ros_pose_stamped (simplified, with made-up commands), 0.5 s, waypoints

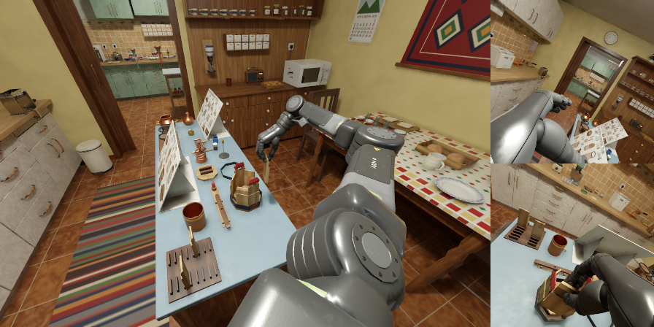R 315 -607 265, -6 14 -99, 73 68 5, 3, tips 15 39 125, 24 57 125, 6 57 126, -10 42 56, -22 42 51. L 497 12 527, 22 -93 -28, -96 -14 -26, 96, tips 15 12 123, 21 -106 124, 4 -106 125, -13 -107 122, -28 -104 102. Base. Head -55 37. Camera 42 -74 688, 46 -65 -60, -81 -58 0
right_pose: {position: {x: 0.3148, y: -0.6073, z: 0.2651}, orientation: {x: -0.393, y: -0.916, z: -0.053, w: 0.057}}
right_gripper: {position: 0.0032}
right_thumb: {thumb_x: 0.0147, thumb_y: 0.0386, thumb_z: 0.1247}
right_index: {index_x: 0.0237, index_y: 0.0571, index_z: 0.1254}
right_middle: {middle_x: 0.0064, middle_y: 0.0566, middle_z: 0.1255}
right_ring: {ring_x: -0.0101, ring_y: 0.0419, ring_z: 0.0564}
right_little: {little_x: -0.0219, little_y: 0.0417, little_z: 0.0514}
left_pose: {position: {x: 0.4971, y: 0.0116, z: 0.5272}, orientation: {x: 0.554, y: -0.579, z: 0.515, w: 0.306}}
left_gripper: {position: 0.0960}
left_thumb: {thumb_x: 0.0150, thumb_y: 0.0120, thumb_z: 0.1231}
left_index: {index_x: 0.0211, index_y: -0.1056, index_z: 0.1242}
left_middle: {middle_x: 0.0040, middle_y: -0.1062, middle_z: 0.1253}
left_ring: {ring_x: -0.0126, ring_y: -0.1069, ring_z: 0.1215}
left_little: {little_x: -0.0281, little_y: -0.1044, little_z: 0.1022}
base: {forward: 0.0000, left: 0.0000, turn_left: 0.000}
head: {pan: -0.952, tilt: 0.645}

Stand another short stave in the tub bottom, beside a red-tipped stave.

right_pose: {position: {x: 0.3142, y: -0.6077, z: 0.1798}, orientation: {x: -0.560, y: -0.825, z: -0.062, w: 0.044}}
right_gripper: {position: 0.0000}
right_thumb: {thumb_x: 0.0159, thumb_y: 0.0528, thumb_z: 0.1197}
right_index: {index_x: 0.0226, index_y: 0.0512, index_z: 0.1230}
right_middle: {middle_x: 0.0058, middle_y: 0.0490, middle_z: 0.1222}
right_ring: {ring_x: -0.0105, ring_y: 0.0414, ring_z: 0.0569}
right_little: {little_x: -0.0214, little_y: 0.0413, little_z: 0.0516}
left_pose: {position: {x: 0.4965, y: 0.0118, z: 0.5275}, orientation: {x: 0.554, y: -0.579, z: 0.514, w: 0.305}}
base: {forward: 0.0001, left: -0.0002, turn_left: 0.000}
head: {pan: -0.953, tilt: 0.647}
